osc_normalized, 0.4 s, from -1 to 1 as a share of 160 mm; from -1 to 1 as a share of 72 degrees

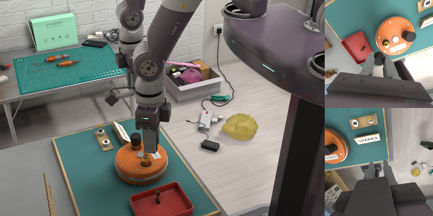R 402 -213 150, 0 1 -100, 1 -100 -1, 26. L 452 48 146, 0 1 -100, -56 -83 -1, 27. Base. Camera 718 758 755, -32 -77 -56, -92 39 -1

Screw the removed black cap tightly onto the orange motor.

[-0.063, -0.258, 0.007, 0.003, 0.001, -0.001, 0.45, 0.026, -0.147, -0.135, -0.003, -0.002, -0.024, 1.00, 0.000, 0.000, 0.000]
